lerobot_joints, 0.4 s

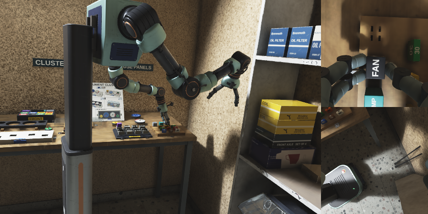R joints 38 -1 80 26 -110 43, 608 -131 320, 9 42 -90, 85 -50 -15, 126, tips 0 -75 146, 12 74 147, -12 74 147. L joints 17 15 61 22 -60 69, 570 354 46, 34 -7 -94, -18 -98 0, 21, tips 0 21 145, 12 -18 147, -12 -18 147. Torso joints 945. Base. Camera -286 -1057 561, 48 85 -24, 88 -47 7
{"right_j1.pos": 37.8, "right_j2.pos": -1.0, "right_j3.pos": 80.4, "right_j4.pos": 26.0, "right_j5.pos": -109.9, "right_j6.pos": 43.4, "right_grip.pos": 100, "right_thumb_x.pos": 0.0, "right_thumb_y.pos": -74.9, "right_thumb_z.pos": 145.6, "right_index_x.pos": 11.5, "right_index_y.pos": 73.6, "right_index_z.pos": 146.7, "right_middle_x.pos": -11.5, "right_middle_y.pos": 73.6, "right_middle_z.pos": 146.7, "left_j1.pos": 16.6, "left_j2.pos": 15.3, "left_j3.pos": 61.4, "left_j4.pos": 22.2, "left_j5.pos": -59.9, "left_j6.pos": 69.5, "left_grip.pos": 17, "left_thumb_x.pos": 0.0, "left_thumb_y.pos": 20.7, "left_thumb_z.pos": 145.3, "left_index_x.pos": 11.5, "left_index_y.pos": -17.8, "left_index_z.pos": 146.7, "left_middle_x.pos": -11.5, "left_middle_y.pos": -17.5, "left_middle_z.pos": 146.5, "t1.pos": 945.0, "forward.pos": 0.0, "left.pos": 0.0, "turn_left.pos": 0.0}

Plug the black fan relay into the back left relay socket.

{"right_j1.pos": 37.8, "right_j2.pos": -0.9, "right_j3.pos": 80.5, "right_j4.pos": 26.0, "right_j5.pos": -110.0, "right_j6.pos": 43.4, "right_grip.pos": 100, "right_thumb_x.pos": 0.0, "right_thumb_y.pos": -74.9, "right_thumb_z.pos": 145.6, "right_index_x.pos": 11.5, "right_index_y.pos": 73.6, "right_index_z.pos": 146.8, "right_middle_x.pos": -11.5, "right_middle_y.pos": 73.6, "right_middle_z.pos": 146.8, "left_j1.pos": 15.9, "left_j2.pos": 15.7, "left_j3.pos": 64.5, "left_j4.pos": 22.1, "left_j5.pos": -62.1, "left_j6.pos": 70.5, "left_grip.pos": 1, "left_thumb_x.pos": 0.0, "left_thumb_y.pos": -21.2, "left_thumb_z.pos": 117.8, "left_index_x.pos": 11.5, "left_index_y.pos": 15.9, "left_index_z.pos": 128.5, "left_middle_x.pos": -11.5, "left_middle_y.pos": 14.7, "left_middle_z.pos": 129.3, "t1.pos": 945.0, "forward.pos": 0.0, "left.pos": 0.0, "turn_left.pos": 0.0}
